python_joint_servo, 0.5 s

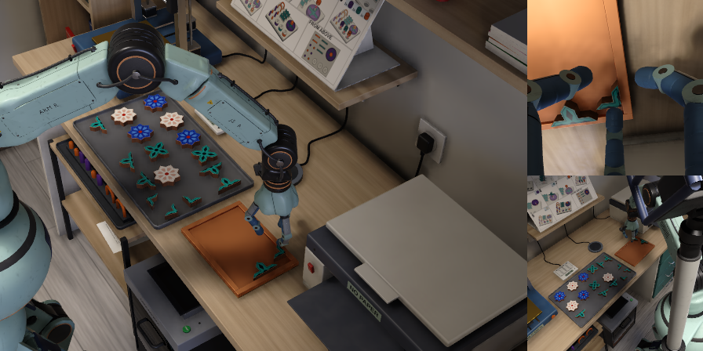R joints 29 51 79 6 44 5, 505 -290 55, 1 2 -100, 78 -62 0, 45, tips 0 -32 146, 25 14 146, -26 14 147. Torso joints 288. Base. Camera -240 -1265 1372, 43 59 -68, 82 -57 3
arm.servo_j([0.508, 0.882, 1.381, 0.112, 0.774, 0.087])
arm.gripper.move(0.045)
arm.move_thumb(0.000, -0.032, 0.146)
arm.move_index(0.025, 0.014, 0.146)
arm.move_middle(-0.026, 0.014, 0.147)
torso.move(0.288)
base.move(0.000, 0.000, 0.000)

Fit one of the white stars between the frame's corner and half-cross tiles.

arm.servo_j([0.266, 0.759, 1.606, 0.075, 0.656, 0.033])
arm.gripper.move(0.051)
arm.move_thumb(0.000, -0.034, 0.146)
arm.move_index(0.029, 0.016, 0.146)
arm.move_middle(-0.029, 0.017, 0.147)
